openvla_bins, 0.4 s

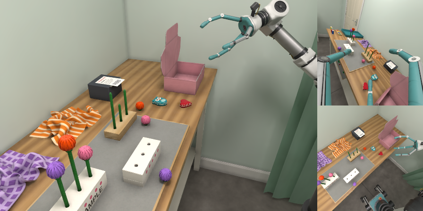R 200 -228 875, -87 47 -16, -36 -37 86, 136, tips 0 -74 200, 64 38 200, -64 38 200. Camera 1362, -1 -86 -51

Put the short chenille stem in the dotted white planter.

56 148 111 128 126 129 151 128 140 128 118 122 128 138 122 128
